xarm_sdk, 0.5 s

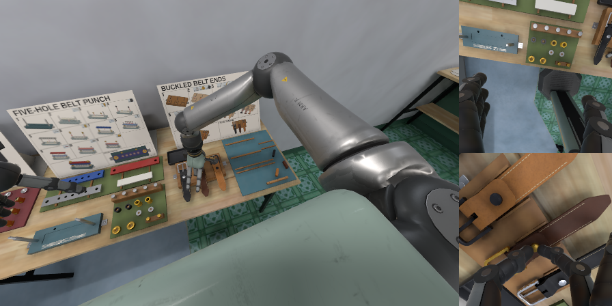R 509 -32 53, -4 2 -100, -83 56 4, 4, tips 0 -12 144, 23 100 132, 0 10 146, -23 99 133. L 398 339 347, 0 0 -100, 0 -100 0, 126, tips 0 76 145, 23 -74 147, 0 -74 147, -23 -74 147. Base. Head -22 54. Camera 121 -25 704, 54 -22 -81, -37 -93 0
right.set_servo_cartesian([508.9, -31.9, 53.5, 177.7, -0.2, -124.2])
right.set_gripper_position(27)
right.move_thumb(0.0, -11.8, 143.8)
right.move_index(23.0, 99.7, 131.9)
right.move_middle(0.0, 10.0, 145.6)
right.move_ring(-23.0, 98.9, 132.5)
left.set_servo_cartesian([398.1, 339.4, 347.0, 180.0, 0.1, 0.0])
left.set_gripper_position(850)
left.move_thumb(0.0, 75.7, 144.9)
left.move_index(23.0, -74.0, 146.6)
left.move_middle(0.0, -74.0, 146.6)
left.move_ring(-23.0, -74.0, 146.6)
base.move(0.0, 0.0, 0.0)
head.move(-22.0, 54.0)

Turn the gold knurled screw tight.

right.set_servo_cartesian([508.5, -32.5, 46.8, 177.8, -0.1, -176.8])
right.set_gripper_position(0)
right.move_thumb(0.0, -8.6, 143.4)
right.move_index(23.0, 93.4, 136.5)
right.move_middle(0.0, 2.2, 143.4)
right.move_ring(-23.0, 90.0, 138.7)
left.set_servo_cartesian([399.5, 339.5, 346.5, 180.1, 0.2, 0.0])
head.move(-21.8, 54.1)
